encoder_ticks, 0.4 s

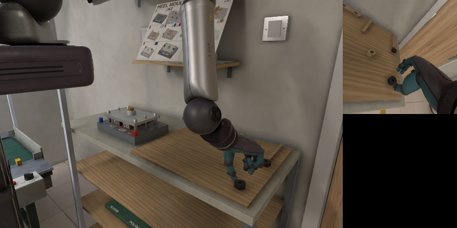R joints 24 77 -24 105 -36 -59 24, 447 -261 61, 17 -3 -98, 97 -15 17, 35, tips 15 22 124, 24 72 125, 6 72 125, -10 40 66, -21 40 59. Torso joints 874. Base. Camera -9 -557 380, 58 76 -29, 80 -60 -1
2319,2926,1780,3248,1643,1371,2324,35,15,22,124,24,72,125,6,72,125,-10,40,66,-21,40,59,874,0,0,2048

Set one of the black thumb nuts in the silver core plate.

2319,2944,1785,3238,1655,1368,2316,39,15,19,124,24,75,125,6,75,125,-10,40,66,-21,40,59,874,0,0,2048
